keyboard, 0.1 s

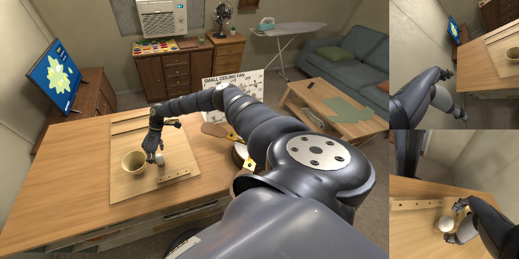R -182 650 375, 0 100 0, -37 0 -93, 62, tips 15 8 124, 24 85 125, 6 85 125, -10 41 66, -22 39 60. L -465 278 -37, 0 100 0, 64 0 -77, 96, tips 15 12 123, 21 -106 124, 4 -106 125, -13 -107 122, -28 -104 102. Base. Head -40 50. Camera 762, 0 77 64, 100 0 0

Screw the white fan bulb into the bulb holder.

R> d1 f10
